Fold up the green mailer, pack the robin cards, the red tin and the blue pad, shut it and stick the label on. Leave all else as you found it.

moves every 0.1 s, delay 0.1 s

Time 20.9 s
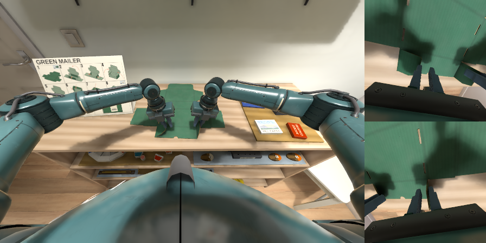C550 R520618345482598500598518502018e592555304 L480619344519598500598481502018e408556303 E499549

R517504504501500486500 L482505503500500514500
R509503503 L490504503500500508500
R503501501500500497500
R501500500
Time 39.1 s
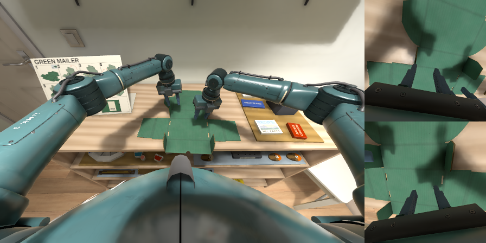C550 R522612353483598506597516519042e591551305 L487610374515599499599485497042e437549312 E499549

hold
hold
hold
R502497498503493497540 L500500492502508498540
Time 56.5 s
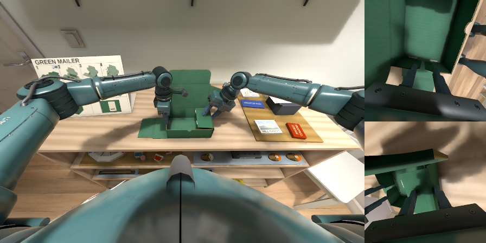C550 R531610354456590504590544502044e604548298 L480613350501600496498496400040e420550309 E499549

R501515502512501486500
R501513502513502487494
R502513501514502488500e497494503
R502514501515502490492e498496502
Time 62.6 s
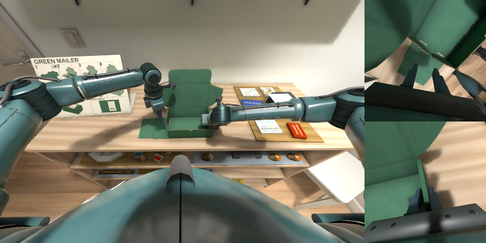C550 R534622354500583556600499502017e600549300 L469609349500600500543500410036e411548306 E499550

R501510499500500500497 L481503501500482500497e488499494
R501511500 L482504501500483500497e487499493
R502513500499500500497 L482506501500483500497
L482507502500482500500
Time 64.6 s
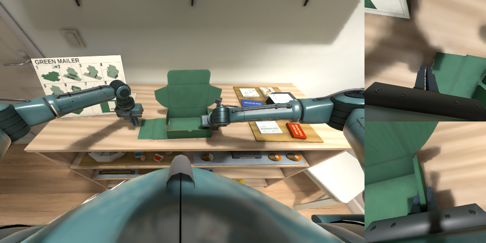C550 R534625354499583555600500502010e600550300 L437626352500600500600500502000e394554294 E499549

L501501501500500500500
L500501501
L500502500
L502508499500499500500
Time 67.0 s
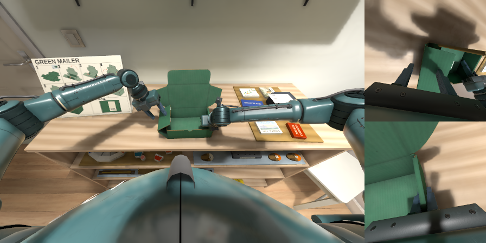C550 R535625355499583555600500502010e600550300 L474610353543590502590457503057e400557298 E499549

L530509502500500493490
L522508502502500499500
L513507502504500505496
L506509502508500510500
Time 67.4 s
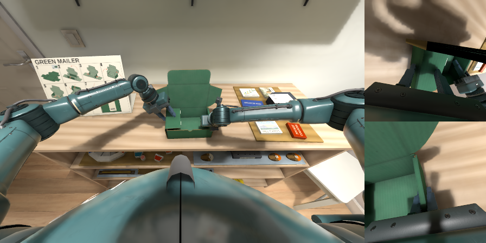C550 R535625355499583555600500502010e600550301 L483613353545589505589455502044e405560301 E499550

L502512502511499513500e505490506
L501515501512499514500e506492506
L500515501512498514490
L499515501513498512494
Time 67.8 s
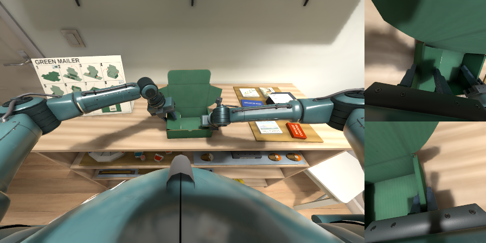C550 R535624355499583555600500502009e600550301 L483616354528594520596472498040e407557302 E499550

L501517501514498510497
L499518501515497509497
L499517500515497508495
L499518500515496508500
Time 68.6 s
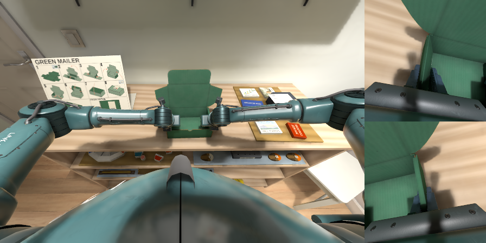C550 R535625355499583555600500502009e600550301 L482624353499582557600499503025e412561304 E499549

L497505500498500500500
L499504500
L500503499
hold
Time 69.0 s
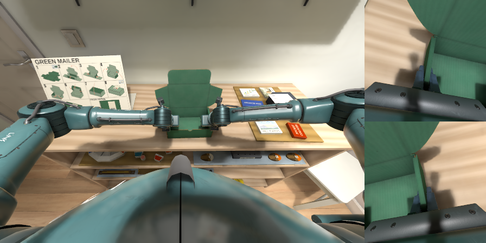C550 R535624355499583555600500502009e600550300 L480624353497582557600501504008e412561304 E499549

hold
L500503500498501499497
L500503500498501499497
L500503500498501499497
L500503500498501499497
L500503500498501499497
L500503499498501499497
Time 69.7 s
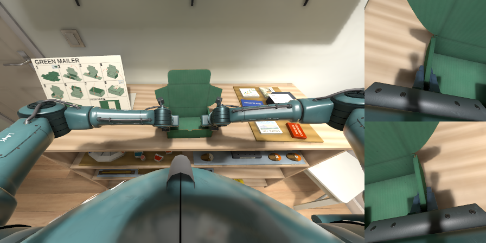C550 R535624355499583555600500502009e600550301 L480624353497582557600501504008e412561304 E499549

L500503499498501499497
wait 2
L496504500498500500514
L491505500498499503520
L489504501498496508500e507496504
L492503501499493511500e517496508
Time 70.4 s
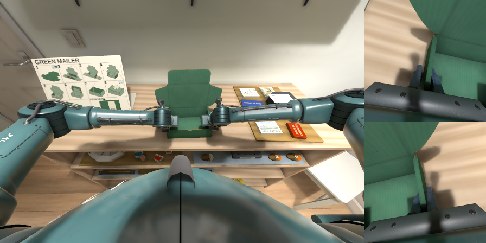C550 R535624355499583555600500502009e600550300 L479624353495582557600503505024e412561304 E499549

L493506501499494509500
L492510502499496506500
L491518502499497504500
L490524502499497504500
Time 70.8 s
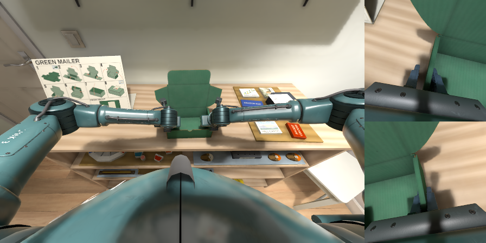C550 R534625355499583555600500502009e599550301 L477625353482582555598513512029e418561306 E499549

L489523502
L489521502499498504500
hold
L489520502500498504500
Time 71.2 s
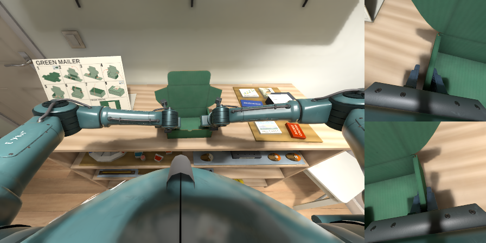C550 R534625355499583555600500502009e599551301 L477626353482582555598514512029e418562307 E499549

hold
hold
R501510501 L495507502500500501500
R501507501 L500496502500502497497
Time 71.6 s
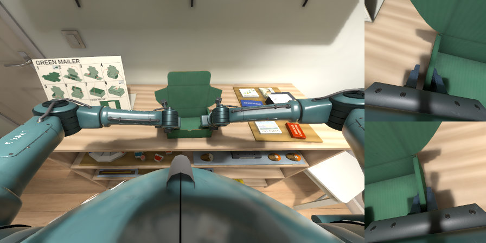C550 R534625355499583555600500502009e599550301 L477626352482582554598513512029e417562306 E499549

R500505501501500499500 L505494503502506492500
R500502501 L508497504502508488497e483496494
R500500501501499500500 L507501502501506492500
R499498501 L503501501501502497497
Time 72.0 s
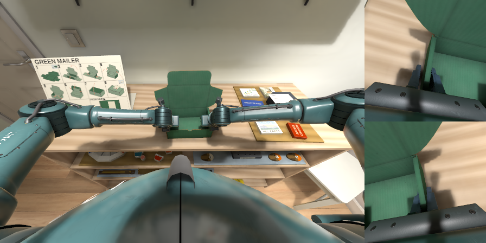C550 R534624354499583555600500502009e600550300 L480625353497583555600501504023e412561304 E499549

R500497501
L500500500500500500497
hold
L500500501500500500497
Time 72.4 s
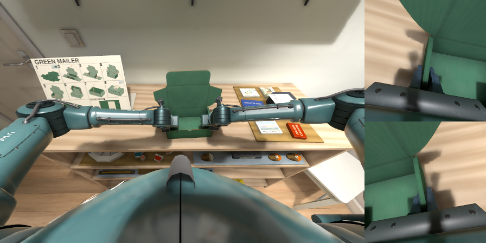C550 R534624354498583556600500503009e600550300 L480625353499583556600500503017e412561303 E499549

R500501500500500499497
L500501500500500500497
hold
L501500499500500500497
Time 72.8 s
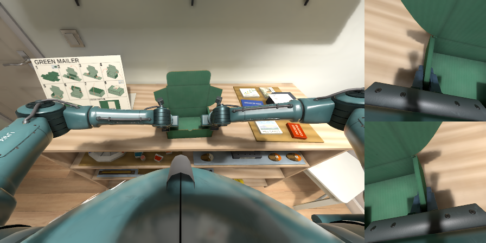C550 R535624354499583556600499503009e600550300 L480625353498583556600500503011e412561303 E499549

hold
R501499501 L503499500
R508491504 L512492504
R517483508 L521485508500502500500
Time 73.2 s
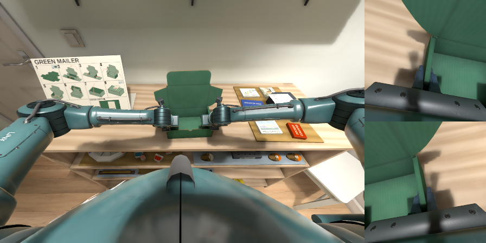C550 R535623354499583555600499503009e600550300 L480625353498583556600500504010e412561303 E499549

R527485511500500501500 L531487512
R534492514500501501500e519490486 L538493515
R537497515e517492486 L541498516500502500500
R538498516500500500500e516492486 L541499516
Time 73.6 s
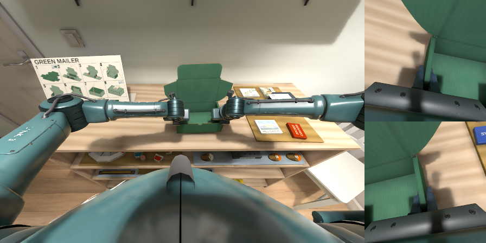C550 R548618360499583556600499502009e608545295 L493620359498583555600500503009e423560307 E499549

R537498515500500500500 L540500515501503500500
R535499514500501500500 L538501514
R528503511 L530504511e531501501
R519507508 L521508508e523501500
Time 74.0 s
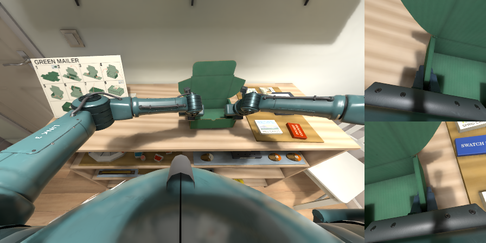C550 R564618366500583556600499501009e614543289 L509621365499583555600500502009e440561310 E499549

R509512505 L512512504
R502514502500500500515 L505514501500502500514
R499509500 L502510500
L500504500501501500500
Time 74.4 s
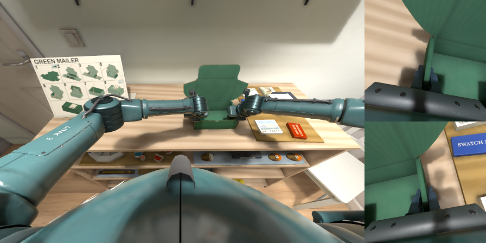C550 R568623367500583556600499501020e615545288 L513625367500583555600500501017e447562309 E499549

hold
hold
L499501500
hold
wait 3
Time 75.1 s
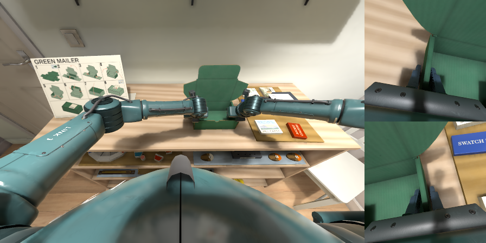C550 R568623367500583556600499501024e615545288 L513626367500583556600500500023e446563309 E499549

hold
R500500499
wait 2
R500500500
hold
R500489500 L500491500
R500469500 L500473500
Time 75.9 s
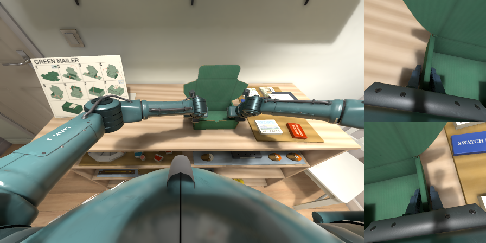C550 R568623367500583556600499501024e615545288 L513626367500583556600500500023e446563309 E499549

R504458500499501501540e508479492 L499460498501500500516e496491504
R510459501498501501540e508479491 L496459496501499501500e492476506
R522470503495503501540e508484490 L486469491e483475506
R538484504491505501540 L472480484499500500500
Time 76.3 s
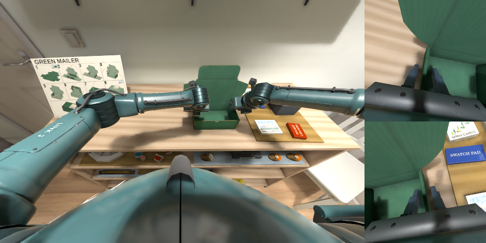C550 R570608367500584555600500500034e618538284 L513611366500583556600500501039e444556311 E499549

R548492505489506501540 L463491478498500500500
R551494506488507501540 L459494476498500500500
R552494506487507501540 L458495475498500500500
R551494505488507500537 L458495474498500500500
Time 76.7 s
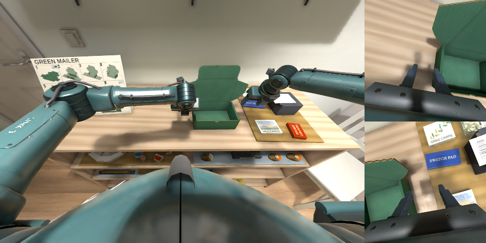C550 R589603369502591542600502491070e621535281 L499605357500583555600500500039e427553310 E499549

R551494505488507500500e493496509 L458495474498500500500e459493486
R551494505488507501500 L458495475
R539495504491505501500 L458495475498500500500
R519498502495503500500 L458496474
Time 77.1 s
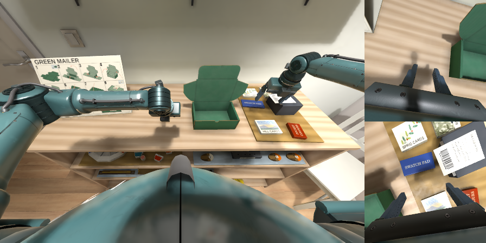C550 R612600371504597524598501481106e618535285 L480602346500584554600500500039e408550304 E499549

R505499501499501499500 L458495474498499500500
L458495475498499500500
L459495475498500501500e462489466
L459495475498500501500
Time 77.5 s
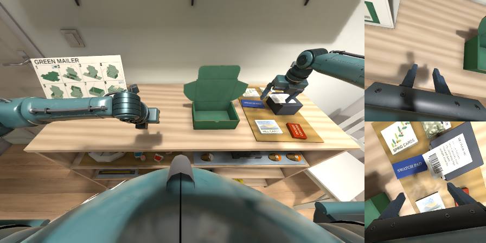C550 R616599372504598520598500479107e616535286 L460599333500586552600500501039e386547288 E499549

R500500500 L468496481498500500500
L485498491
hold
hold
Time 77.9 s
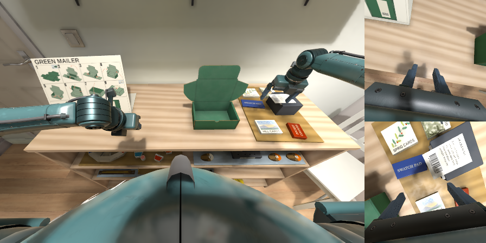C550 R616599372504598520598500479107e616535287 L449598327500587550600500500039e378545279 E499549

hold
hold
hold
L499499499
L499498499
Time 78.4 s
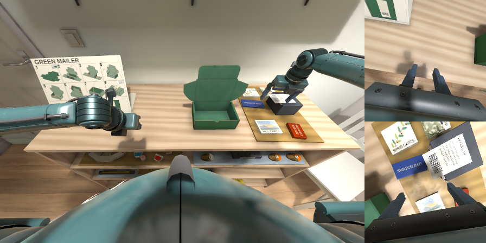C550 R616599372504598520598500478107e616535286 L449598327500587550600500500039e378545279 E499549

hold
hold
hold
B500498501
B501495502
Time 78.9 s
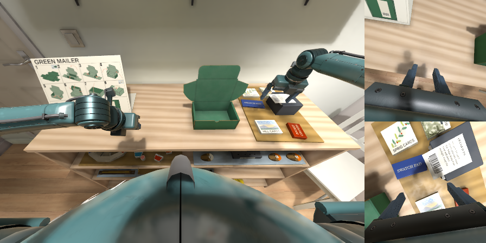C550 R616599372504598520598500478107e616535286 L449597327500587550600500500039e378545278 E499549

B501491504
B502486507
B502481509
B503477511
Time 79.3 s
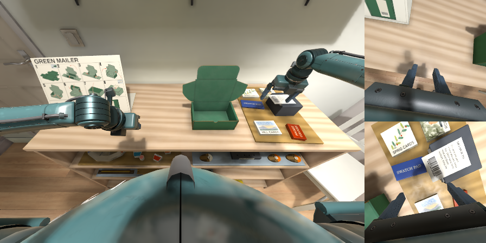C550 R617599372505598520598500478107e617535287 L449597327500587550600500500039e379545278 E499549

B504474512
B504471514
L500500500 B504468515
B505466516
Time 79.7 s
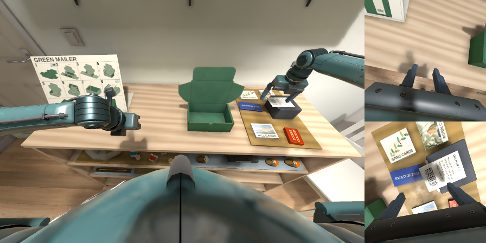C550 R616599372504598520598500478107e616535286 L449597327500587550600500500039e378545278 E499549

B506464517
B505463518
B505463518
B505464517
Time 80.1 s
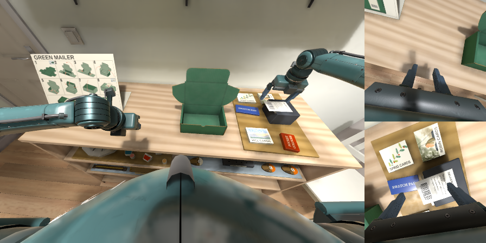C550 R616599372504598520598500478107e616535286 L449597326500587550600500500039e378545278 E499550

B505464517
B505466516
B505468515
B504470514
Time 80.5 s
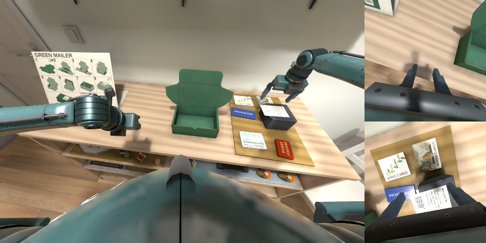C550 R616599372504598520598500478107e616535286 L449597326500587550600500500039e378545278 E499550

B504473513
B503477511
B503481509
B502485507
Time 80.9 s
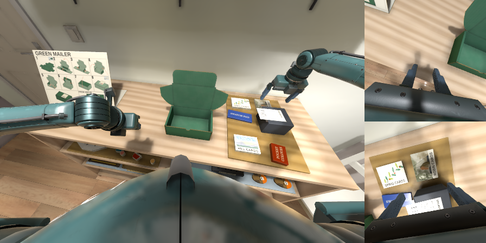C550 R616599372504598520598500478107e617535287 L449597326500587550600500500039e379545278 E499550

B501490505
B501495503
hold
hold
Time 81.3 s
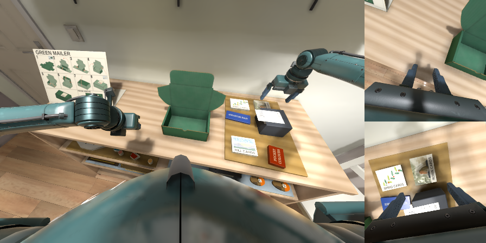C550 R616599372504598520598500478107e616535287 L449597327500587550600500500039e378545278 E499549

hold
hold
hold
hold
R503519509503501499497
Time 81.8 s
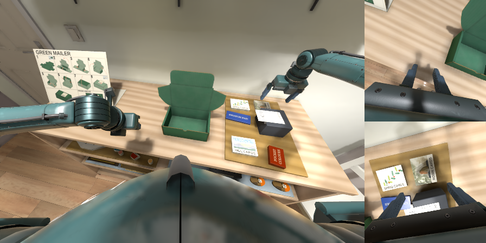C550 R616599372504598520598500478107e616535286 L449597326500587550600500500039e378545278 E499549

R506538518507502499497
R506546519507502499500
R504544516506501499500
R502536509
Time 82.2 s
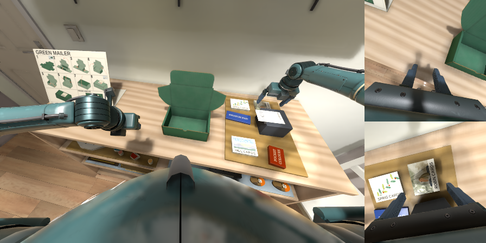C550 R618612377506596527597500476104e613542290 L449597326500587550600500500039e378545278 E499550

R501526502
R500514500
hold
hold
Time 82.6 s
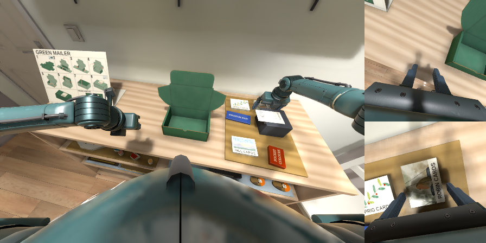C550 R619624380507595529597500476104e610548292 L449597326500587550600500500039e378545278 E499549

R500500500501500500497
R500500500
hold
R500500500500500500497
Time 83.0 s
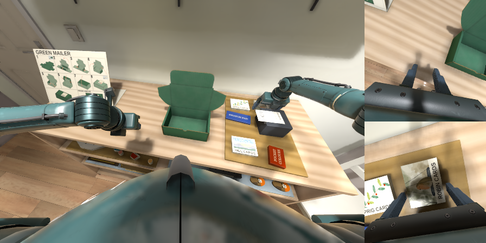C550 R619624380507595530597501476101e610548292 L449597327500587550600500500039e378545278 E499549

hold
R500500500500500500497
hold
R500500500499500500497
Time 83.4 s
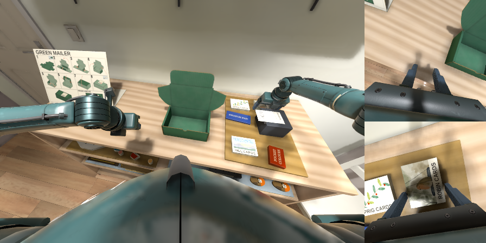C550 R619624380507595530597501476095e610548292 L449597326500587550600500500039e378545278 E499549

hold
R500500500500500500497
hold
R500500500500500500497
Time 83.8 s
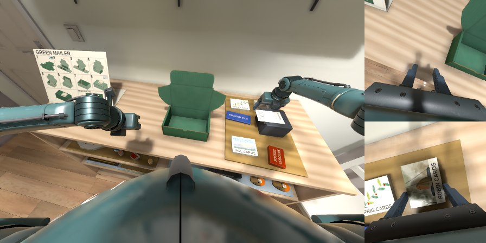C550 R619624380507595530597500476089e610548292 L449597326500587550600500500039e378545278 E499549

hold
R500500500500500500497
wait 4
R500485501e502488500
R500469501e506479496
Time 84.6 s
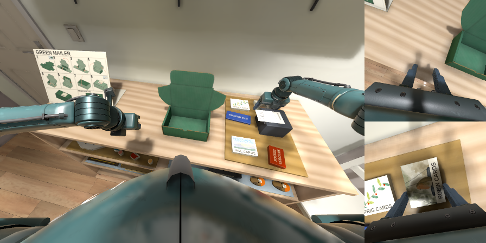C550 R619624380507595530597500476086e610548292 L449597326500587550600500500039e378545278 E499549

R499457500e509478494
R497456496500499499500
R490463491500495499500
R482473483500491500500
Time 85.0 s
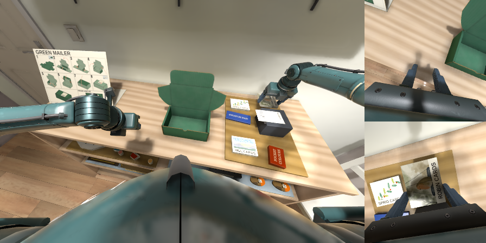C550 R618608379507595530597500477086e614539289 L449597326500587550600500500039e378545278 E499549

R473484475500486501500
R467492468500483501500
R464497466500482500500
R463498465500482500500
